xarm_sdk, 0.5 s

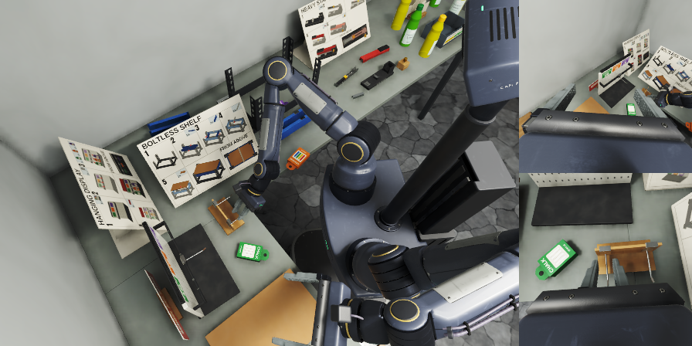R 472 -100 75, 52 33 -79, 54 -84 0, 26. L 357 278 478, 83 -25 -50, -29 -96 0, 110. Base. Camera 392 352 1149, -1 -50 -87, -100 8 -3
right.set_servo_cartesian([472.3, -100.3, 74.8, 179.9, -37.9, 32.9])
right.set_gripper_position(198)
left.set_servo_cartesian([357.1, 278.1, 477.7, -179.9, -59.9, -17.2])
left.set_gripper_position(850)
base.move(0.0, 0.0, 0.0)

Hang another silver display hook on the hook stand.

right.set_servo_cartesian([474.6, -99.6, 65.8, 179.8, -37.8, 33.4])
left.set_servo_cartesian([357.1, 278.0, 477.7, -179.8, -59.9, -17.3])
base.move(0.1, -0.1, 0.0)
